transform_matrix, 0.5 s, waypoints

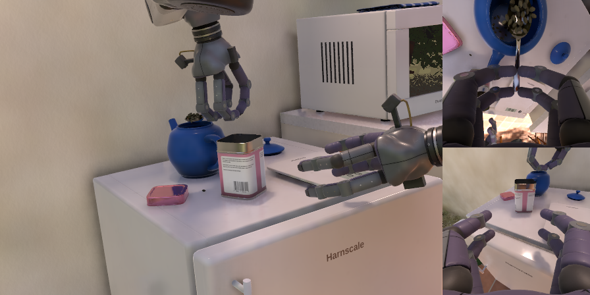R 523 -14 926, 87 43 -26, 44 -90 0, 92, tips 22 -56 176, 22 56 176, -22 56 176, -22 -56 176. L 820 -10 983, 5 -22 -97, 49 -84 22, 0, tips 22 10 155, 22 -9 155, -22 -12 156, -22 12 156. Camera -113 542 1178, 85 -47 -23, -51 -86 -9
right matrix: 0.230 0.441 0.868 0.523 0.117 -0.898 0.425 -0.014 0.966 0.003 -0.258 0.926; gripper: 0.092; thumb: 0.022 -0.056 0.176; index: 0.022 0.056 0.176; middle: -0.022 0.056 0.176; ring: -0.022 -0.056 0.176
left matrix: 0.868 0.493 0.050 0.820 0.491 -0.843 -0.220 -0.010 -0.067 0.216 -0.974 0.983; gripper: 0.000; thumb: 0.022 0.010 0.155; index: 0.022 -0.009 0.155; middle: -0.022 -0.012 0.156; ring: -0.022 0.012 0.156

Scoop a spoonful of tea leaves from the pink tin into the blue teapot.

right matrix: 0.235 0.433 0.870 0.523 0.114 -0.901 0.418 -0.014 0.965 0.001 -0.261 0.926; index: 0.022 0.055 0.176; middle: -0.022 0.057 0.176; ring: -0.022 -0.057 0.176
left matrix: 0.870 0.492 0.034 0.820 0.373 -0.612 -0.698 -0.006 -0.322 0.620 -0.716 1.001; thumb: 0.022 0.009 0.155; index: 0.022 -0.006 0.154; middle: -0.022 -0.002 0.149; ring: -0.022 0.001 0.148
